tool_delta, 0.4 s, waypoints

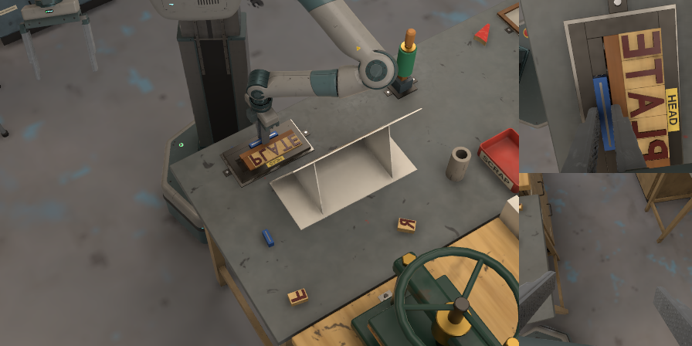R -541 1282 1144, 8 85 -53, -99 0 -15, 128. L -74 1793 1291, 0 100 0, 50 0 -86, 17. Base. Camera 2682, -4 84 54, 100 5 0

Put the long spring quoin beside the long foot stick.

R500500500500500500500 L500500500500500500515 B500500500
